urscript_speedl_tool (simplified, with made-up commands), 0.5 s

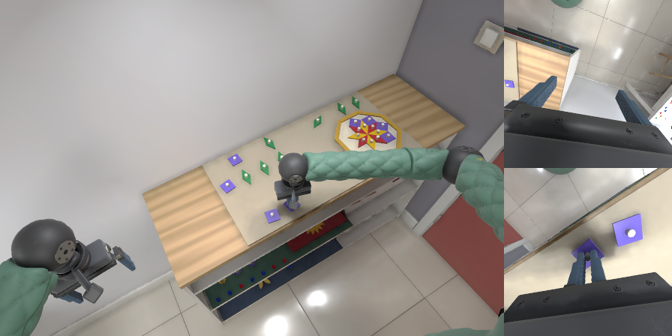R 64 953 520, 1 100 0, -98 1 -19, 11. L -377 667 185, 0 100 0, -83 0 -55, 110. Base. Camera 990, -6 82 57, 100 8 0

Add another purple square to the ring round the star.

right: speedl(in_tool([-0.041, -0.101, -0.071, 0.00, 0.00, -0.16]), a=5)
right: rq_move(255)
left: speedl(in_tool([0.000, 0.001, 0.001, 0.00, 0.00, 0.00]), a=5)
left: rq_move(0)
set_base([0.000, 0.000, 0.000])
